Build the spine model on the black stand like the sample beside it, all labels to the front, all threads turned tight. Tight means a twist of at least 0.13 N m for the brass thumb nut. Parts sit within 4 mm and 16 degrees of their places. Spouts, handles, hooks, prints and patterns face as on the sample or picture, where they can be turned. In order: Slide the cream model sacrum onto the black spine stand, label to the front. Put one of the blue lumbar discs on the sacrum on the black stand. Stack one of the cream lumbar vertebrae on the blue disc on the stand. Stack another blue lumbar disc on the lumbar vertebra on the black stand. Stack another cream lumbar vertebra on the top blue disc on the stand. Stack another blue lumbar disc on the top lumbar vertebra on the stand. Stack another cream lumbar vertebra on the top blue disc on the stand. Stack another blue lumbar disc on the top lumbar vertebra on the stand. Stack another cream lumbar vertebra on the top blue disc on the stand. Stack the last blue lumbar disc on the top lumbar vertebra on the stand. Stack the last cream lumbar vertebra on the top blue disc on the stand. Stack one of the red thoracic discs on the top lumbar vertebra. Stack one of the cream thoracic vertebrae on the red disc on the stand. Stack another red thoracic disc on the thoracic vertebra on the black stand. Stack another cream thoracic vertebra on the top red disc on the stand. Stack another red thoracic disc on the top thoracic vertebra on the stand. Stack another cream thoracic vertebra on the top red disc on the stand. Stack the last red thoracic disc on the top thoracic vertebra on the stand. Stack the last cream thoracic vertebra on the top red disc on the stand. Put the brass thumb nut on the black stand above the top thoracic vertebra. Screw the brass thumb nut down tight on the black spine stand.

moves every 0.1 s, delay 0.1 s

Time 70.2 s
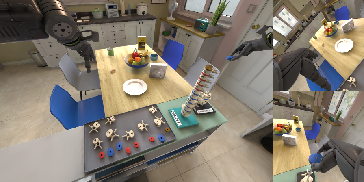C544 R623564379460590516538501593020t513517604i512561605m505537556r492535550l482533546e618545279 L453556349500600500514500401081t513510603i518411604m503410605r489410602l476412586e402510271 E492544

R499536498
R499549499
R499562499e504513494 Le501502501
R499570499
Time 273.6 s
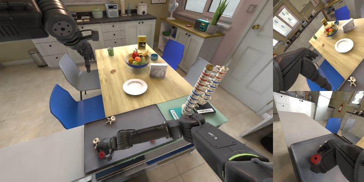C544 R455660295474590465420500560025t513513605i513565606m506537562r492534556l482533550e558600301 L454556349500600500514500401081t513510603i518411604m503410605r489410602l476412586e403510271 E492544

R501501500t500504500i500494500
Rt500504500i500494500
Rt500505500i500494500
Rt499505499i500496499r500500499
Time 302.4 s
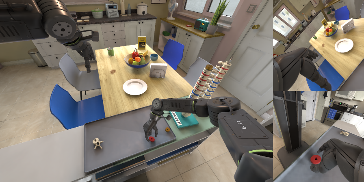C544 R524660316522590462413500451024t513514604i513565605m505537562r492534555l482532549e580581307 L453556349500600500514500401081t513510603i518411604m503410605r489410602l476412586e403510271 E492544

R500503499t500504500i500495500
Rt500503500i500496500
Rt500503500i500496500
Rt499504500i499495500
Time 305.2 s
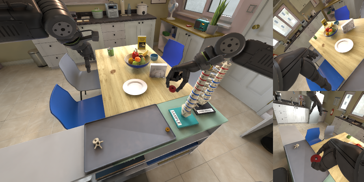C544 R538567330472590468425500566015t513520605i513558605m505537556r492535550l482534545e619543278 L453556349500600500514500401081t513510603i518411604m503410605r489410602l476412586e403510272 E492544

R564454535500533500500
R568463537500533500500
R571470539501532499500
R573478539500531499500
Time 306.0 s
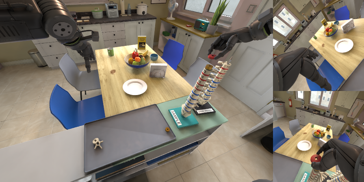C544 R581548355457590492484501599015t513520605i513558605m505537556r492535550l482534545e622542270 L453556349500600500514500401081t513510603i518411604m503410605r489410602l476412586e403510272 E492544

R575507539501528498500
R573512538500527498500
R569516536500527498500
R560519532500525498500
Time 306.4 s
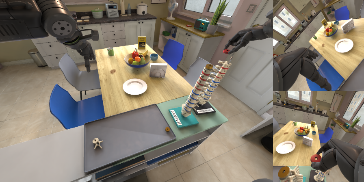C544 R604549368456590505514501599015t513520605i513558605m505537556r492535550l482534545e621540273 L453556349500600500514500401081t513510603i518411604m503410605r489410602l476412586e403510271 E492544

R550520526500522498500
R537518520500518498500
R526516514501513498500
R515511508500508498500
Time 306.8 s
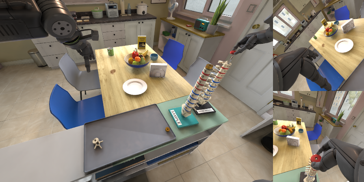C544 R620555377459590515536501593015t513520605i513558605m505537556r492535550l482534545e618540277 L453556349500600500514500401081t513510603i518411604m503410605r489410602l476412586e402510271 E492544

hold
R502502501500502499500t501505499i500495499
hold
hold
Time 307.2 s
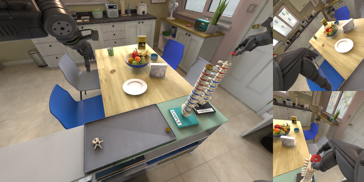C544 R623557379461591517541501591015t513520605i513558605m505537556r492535550l482534545e618540279 L453556349500600500514500401081t513510603i518411604m503410605r489410602l476412586e402510271 E492544

Rm500500501r500500501l500499501
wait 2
R498499498
R497498498
hold
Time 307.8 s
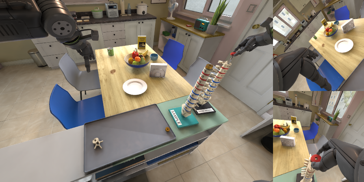C544 R623558379461591517541500591015t514520605i512558605m505537557r492535551l482533546e618540279 L453556349500600500514500401081t513510603i518411604m503410605r489410602l476412586e402510271 E492544

hold
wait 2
R499501499500498500500
R499504499500497499500
R499507499500497499500
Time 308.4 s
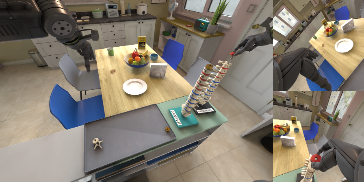C544 R623558379461591517541500591015t514520605i512558605m505537557r492535551l482533546e618540279 L453556349500600500514500401081t513510603i518411604m503410605r489410602l476412586e402510271 E492544

R498509499t499505499
R499511498
R499513498
R499516498e502501497
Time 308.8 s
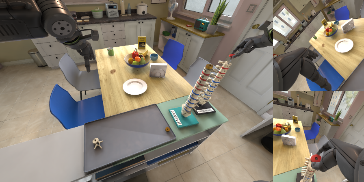C544 R623560379462591516538500592015t513520604i512558605m505537557r492535551l482533546e618541279 L453556349500600500514500401081t513510603i518411604m503410605r489410602l476412586e402510271 E492544

R499518499e502502498
R499518498
R499518498t500504499i500496499
R499512498t500501500i500499500
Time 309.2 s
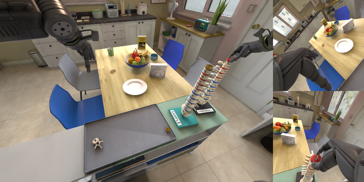C544 R623567379462591516538500592015t513520604i512558605m505537557r492535551l482533546e619543277 L453556349500600500514500401081t513510603i518411604m503410605r489410602l476412586e402510271 E492544

R499507499t500499500i500501500
Rt500499500i500501500
Rt500498500i500502500
Rt500497500i500503500
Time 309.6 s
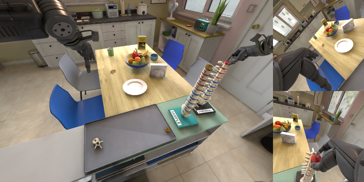C544 R623570379462591516538500592017t513518605i512559605m505537557r492535551l482533546e619544277 L453556349500600500514500401081t513510603i518411604m503410605r489410602l476412586e402510271 E492544

Rt500496500i500504500
Rt500497500m500500502r500500502l500500501
Rt500499500i500502500m500500503l500499502
R499497498t500499500i500502500m500500504r500500502
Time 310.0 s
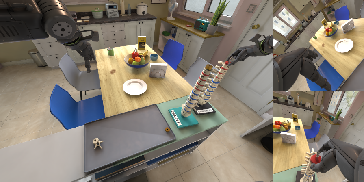C544 R623570379462591516538500592023t512515605i512563605m505537558r492534552l482533547e619544277 L453556349500600500514500401081t513510603i518411604m503410605r489410602l476412586e402510271 E492544

R501488497t500498500i500503500r500500502l501499502
R504476495500502500500
R506459494500503499500m500500501r500500502
R504445492500505499500l500500501
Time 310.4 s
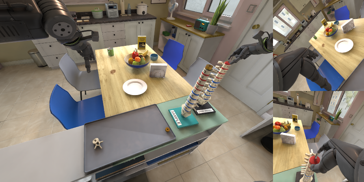C544 R624566378462591516539500592026t512513605i512566605m505537561r492534554l483532549e619543277 L453556349500600500514500401081t513510603i518411604m503410605r489410602l476412586e402510271 E492544

R495432491500505498500r500499501
R482427490499505498500l500501501
R460438490499502497500e491475505
R439456490499499497500e494481502
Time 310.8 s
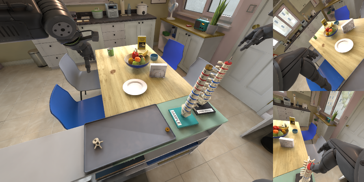C544 R622546376464592518544500590026t512513605i512566605m505537562r492534555l482533550e617537278 L453556349500600500514500401081t513510603i518411604m503410605r489410602l476412586e402510271 E492544

R423481491499494497500e497490500
R416501491499491498500e499498500
R415517491499489498500e499501503
R415526491499487499500
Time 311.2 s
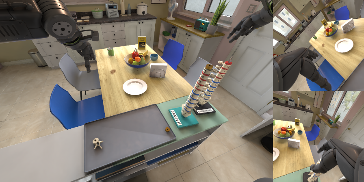C544 R600540374467593515539499592026t512513605i512566605m505537562r492533555l482533550e616533278 L453556349500600500514500401081t513510603i518411604m503410605r489410602l476412586e403510272 E492544

R417533490499486499500
R418538489499485499500
R419541488499484499500
R420543488499484499500e490502516
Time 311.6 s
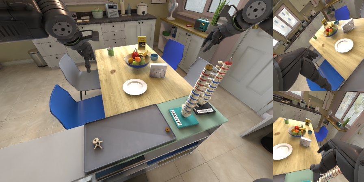C544 R574550371467594510526499597026t512513605i512566605m505537562r492533555l482533550e616534280 L453556349500600500514500401081t513510603i518411604m503410605r489410602l476412586e403510272 E492544

R421545487499483500500
R422546486499483500500
R423547485499482500500
R423548484500481499500
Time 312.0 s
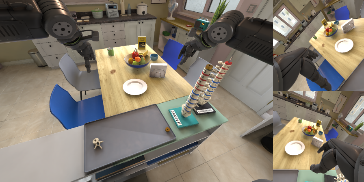C544 R550563367467594503509500600026t512513605i512566605m505537562r492533555l482533550e613535285 L453556349500600500514500401081t513510603i518411604m503410605r489410602l476412586e403510271 E492544

R424549484500481499500e475506530
R425550483500480499500e471507532
R426551481500479500500e468507532
R426552479500478499500
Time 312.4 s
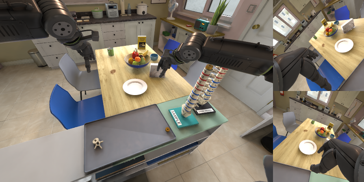C544 R527578363469595497488500599026t512513605i512566605m505537562r492533555l482533550e605537294 L453556349500600500514500401081t513510603i518411604m503410605r489410602l476412586e403510271 E492544

R427551478500478499500
R428551477500477499500
R429552476500476500500e455521531
R429552474500475500500e451522529
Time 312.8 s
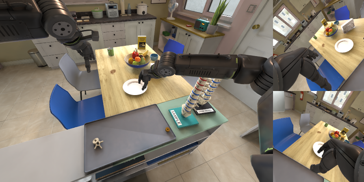C544 R504594356473596490465500594026t512513605i512566605m505537562r492533555l482533550e594540304 L453556349500600500514500401081t513510603i518411604m503410605r489410602l476412586e403510271 E492544

R430553472501474500500
R431553470501472499500
R432553468501471499500
R433552466501469499500e438531516
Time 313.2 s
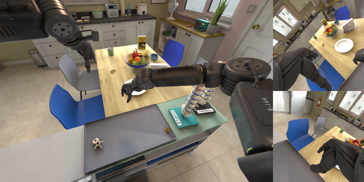C544 R483610348478596483440500580026t512513605i512566605m505537562r492533555l482533550e578547313 L453556349500600500514500401081t513510603i518411604m503410605r489410602l476412586e403510271 E492544

R434552463502467500500e437533511
R436550462502465500500
R443545463502466500500
R452539465502468501500
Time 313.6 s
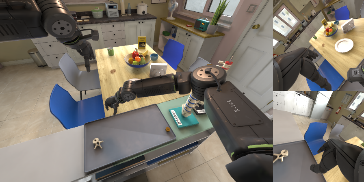C544 R463626337487597478416501554026t512513605i512566605m505537562r492533555l482533550e559556317 L454556349500600500514500401081t513510603i518411604m503410605r489410602l476412586e403510271 E492544

R459534467502469501500
R464531469502469501500
R467529469502468500500
R470526469502466500500
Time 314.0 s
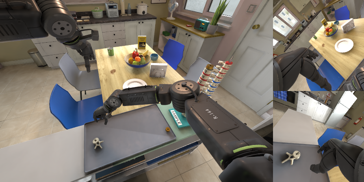C544 R450637327495597476403501522026t512513605i512566605m505537562r492533555l482533550e544569315 L454556349500600500514500401081t513510603i518411604m503410605r489410602l476412586e403510271 E492544

R475523470502464501500
R481519473502464501500
R487515478502469502500
R493511484502477501500
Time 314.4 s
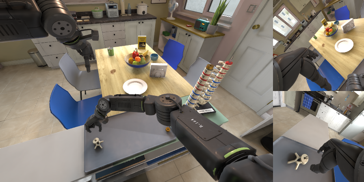C544 R442645319504597478401501484026t512513605i512566605m505537562r492533555l482533550e531580309 L454556349500600500514500401081t513510603i518411604m503410605r489410602l476412586e403510271 E492544

R497507490501486501500
hold
hold
R501500499500499500500
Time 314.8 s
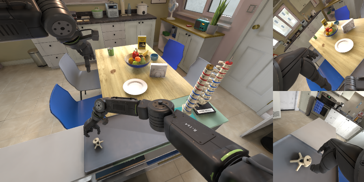C544 R441647316506598480405500469026t512513605i512566605m505537562r492533555l482533550e524583305 L454556349500600500514500401081t513510603i518411604m503410605r489410602l476412586e403510271 E492544

R501499499
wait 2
R501499499
R501501498
R503507493
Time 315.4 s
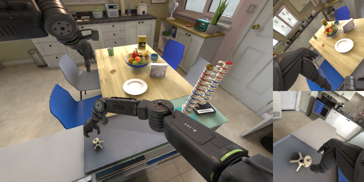C544 R441647316507598480405500468026t512513605i512566605m505537562r492533555l482533550e523583305 L454556349500600500514500401081t513510603i518411604m503410605r489410602l476412586e403510271 E492544

R505515488501500500500
R507522487
R506525489
R504523492
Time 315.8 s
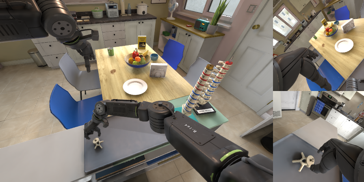C544 R441651313507598480405500468026t512513605i512566605m505537562r492533555l482533550e525585304 L454556349500600500514500401081t513510603i518411604m503410605r489410602l476412586e403510271 E492544

R502518496t500503500i500497500
R501512498t500505500i500495500
R501507499t500505500i500495500
Rt500505500i500494500
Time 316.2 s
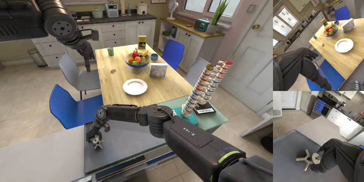C544 R442658312507598480405500468023t512515605i512564605m505537562r492533555l482533550e524589302 L454556349500600500514500401081t513510603i518411604m503410605r489410602l476412586e403510271 E492544

Rt500504500i500494500
Rt500504500i500494500
Ri501495499
Rt501511497i502489497m500500498r500500498l500500498
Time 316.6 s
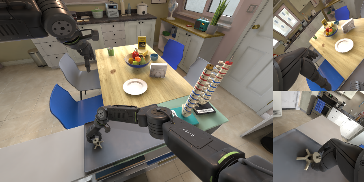C544 R442659312507598480405500468018t513518605i512560606m505537562r492533555l482533550e523589301 L454556349500600500514500401081t513510603i518411604m503410605r489410602l476412586e403510271 E492544

Rt501518495i502483495m500500497
Rt501519495i502483495r500500497
Rt501519495i502482495m500500497l501500498
Rt502519495r500500498
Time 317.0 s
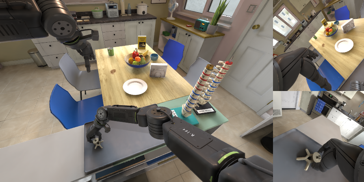C544 R442659312507598480405500468016t512519604i512558605m505537559r492533553l482533548e523589301 L454556349500600500514500401081t513510603i518411604m503410605r489410602l476412586e403510271 E492544

Rm500500497r500500498l501500498
R503499499r500500498l500500498
R504499499
Rm500500498r500500498l500500498
hold
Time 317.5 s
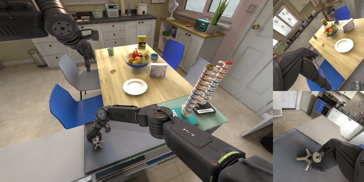C544 R443659312507598481405500468016t512519604i512558605m505537556r492533550l483533545e524590302 L454556349500600500514500401081t513510603i518411604m503410605r489410602l476412586e403510271 E492544

hold
Rm500501498r499501499l500501499
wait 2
R504492498500504500500
R507485496500508500500r500501499l500501499e523499509
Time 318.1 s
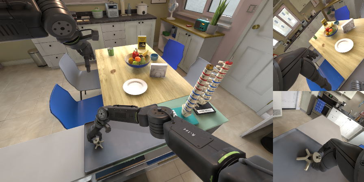C544 R443659312507598480405500468016t512519604i512558605m505538553r491534548l482534544e524590302 L454556349500600500514500401081t513510603i518411604m503410605r489410602l476412586e403510271 E492544

R514480491500514499500e536496515
R519481487500520497500
R522484484499523494500
R523488483497525493500
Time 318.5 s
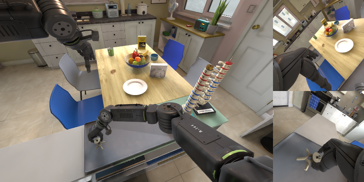C544 R447654310506598480401503483016t512519604i512558605m505538553r492535547l482535543e533589306 L454556349500600500514500401081t513510603i518411604m503410605r489410602l476412586e403510271 E492544

R521492483496526492500
R520496484496526492500
R516500487497525495500
R512504490499523498500
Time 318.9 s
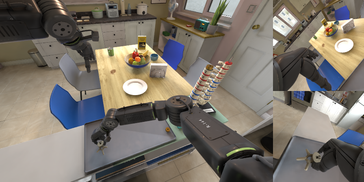C544 R453652305508597475401511511016t512519604i512558605m505538553r492535547l482535543e543584310 L454556349500600500514500401081t513510603i518411604m503410605r489410602l476412586e403510271 E492544

R509507492501521502500
R507508493502519504500
R506508494503518505500
R505508495504518505500
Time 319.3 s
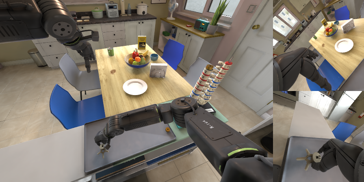C544 R456654302501597475406509533016t512519604i512558605m505538553r492535547l482535543e548585310 L454556349500600500514500401081t513510603i518411604m503410605r489410602l476412586e403510271 E492544

R504508496505518505500e514524487
R503507497506517505500e512524486
R502508498505512504500
R501508498503508503500t501514496i502486496r500501500
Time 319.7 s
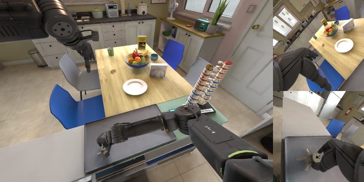C544 R456657302492598481414502550016t512519604i512558605m505538553r492535547l482535543e553593306 L453556349500600500514500401081t513510603i518411604m503410605r489410602l476412586e403510271 E492544

R501507499t500505499i501495499
R501505499t500499500i500501500r500499500
Rt500499500i500501500r500499500
Rt500498500i500502500
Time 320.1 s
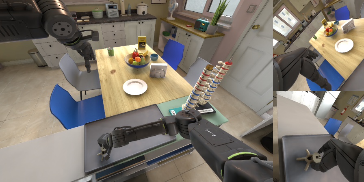C544 R456659302489598483416500555018t512518604i512560605m505538553r492535547l482535543e554597304 L454556349500600500514500401081t513510603i518411604m503410605r489410602l476412586e403510271 E492544

Rt500498500i500502500
Rt500496500i500504500
Rt500497500m500500501r500500501l500500501
Rt500499500m500499505r500500503l500499501
R501498499m500498506r500499503l500498504
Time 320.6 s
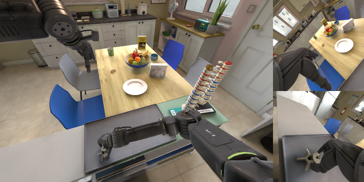C544 R456659302489598483416500555024t512514604i512564605m505538553r492535548l482535543e554597304 L454556349500600500514500401081t513510603i518411604m503410605r489410602l476412586e403510271 E492544

R501489501500498501500m500499506r500499505l500499503
R502480502498495500500t501498500i501502500m500500505l501498503
R501474505496488498500r500500503l501499502
R500473507493483495500r500500503l501499502
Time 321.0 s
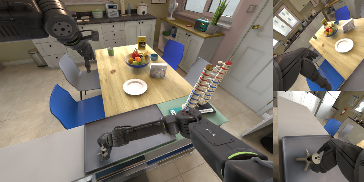C544 R456657302489598482415500553024t512514604i512565605m505536560r492533553l482533547e554595305 L454556349500600500514500401081t513510603i518411604m503410605r489410602l476412586e403510271 E492544

R498476509491479494500i500501500m500500501r500500502
R496478511490478495500t500499500l500500501
R495483511490477497500l500500501
R494487512490478500500
